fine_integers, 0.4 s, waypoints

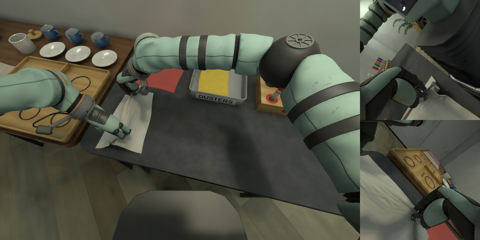R 512 173 59, 4 2 -100, 25 97 3, 1, tips 13 31 104, 18 45 105, 4 44 105. L 352 185 58, 3 -3 -100, 26 97 -2, 0, tips 13 -34 103, 18 -47 104, 3 -48 104. Base. Head 0 49. Camera 182 2 467, 48 0 -88, 0 -100 0
51182,17273,5942,3926,30788,342,69,1291,3126,10361,1793,4461,10471,401,4448,10498,35240,18498,5847,4018,30811,-445,45,1259,-3429,10264,1822,-4690,10401,310,-4778,10382,0,0,0,16,8508

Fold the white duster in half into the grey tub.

51212,17280,6069,3921,30798,343,0,1395,4513,9836,1708,3605,10118,409,3974,10272,35222,18505,5880,4031,30829,-450,0,1454,-4528,9860,1724,-3903,10108,410,-4578,10282,0,7,0,31,8513
